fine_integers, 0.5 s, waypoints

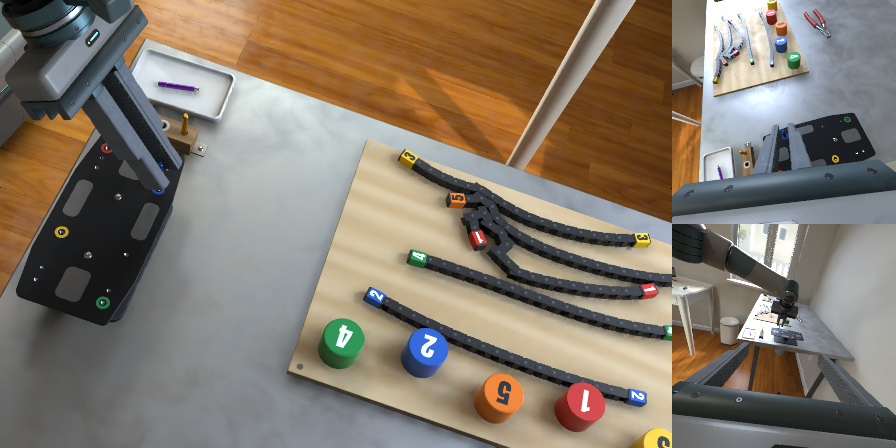R 596 -65 243, 65 70 -30, 75 -65 12, 128. L 904 296 88, 38 43 -82, 75 -66 0, 15. Camera 1411 152 839, -45 32 -83, 31 93 19
59590,-6531,24306,-20057,-10210,-15538,12800,90429,29562,8828,-25368,-11371,-7992,1536

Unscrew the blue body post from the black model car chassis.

59609,-6473,24259,-20061,-10218,-15541,12800,90326,29627,8453,-28239,-5908,-8941,1536
